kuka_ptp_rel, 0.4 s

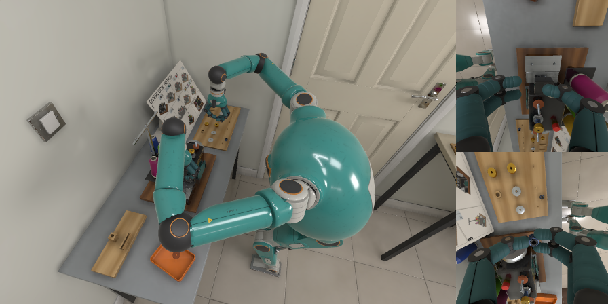R joints 110 72 -60 115 102 -99 -108, 459 -183 194, 0 0 -100, -100 3 0, 4, tips 0 -12 129, 12 11 131, -12 9 131. L joints 110 69 -58 111 -78 102 69, 471 176 204, 0 0 -100, 100 1 0, 30, tips 0 24 130, 12 -23 131, -12 -23 131. Torso joints 368. Base. Camera 179 618 918, 17 -64 -75, -95 -30 4

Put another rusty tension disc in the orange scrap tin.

R: PTP_REL {A1 -12.02, A2 11.69, A3 -0.62, A4 6.94, A5 -5.31, A6 9.31, A7 -10.31}
R: GRIP(0.0)
L: PTP_REL {A1 3.93, A2 -12.29, A3 -3.28, A4 -7.95, A5 -2.55, A6 -0.18, A7 7.85}
L: GRIP(30.3)
SET_torso({t1 1.3})
